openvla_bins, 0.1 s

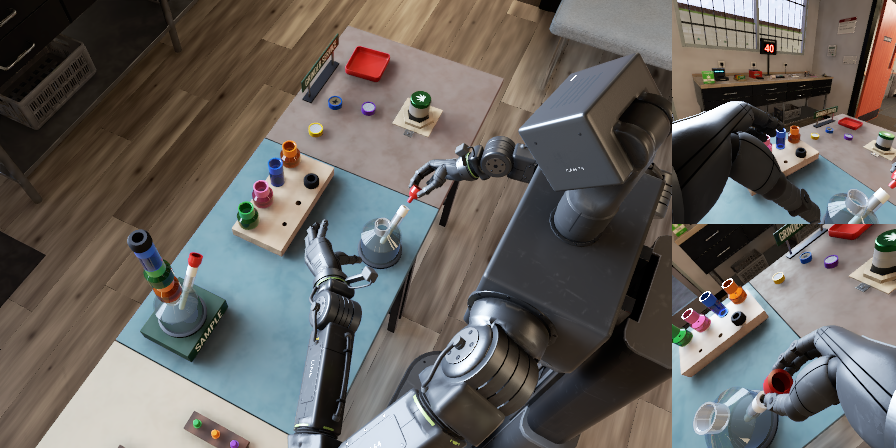R 191 -81 1359, -70 69 19, -29 -52 80, 22, tips 13 21 104, 20 55 105, 6 56 105, -9 36 47, -18 35 43. L 8 36 1145, 39 -23 89, 70 71 -13, 81, tips 13 10 103, 18 -89 104, 3 -90 105, -11 -90 102, -24 -88 86. Base. Camera 1257, 0 -52 -85

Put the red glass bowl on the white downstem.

128 129 128 128 129 127 21 128 128 128 128 128 128 128 128 128 128 128 128 128 128 128 128 128 128 128 128 128 255 128 128 128 128 128 128 128 128 128 128 128 128 128 128 128 128 128 128
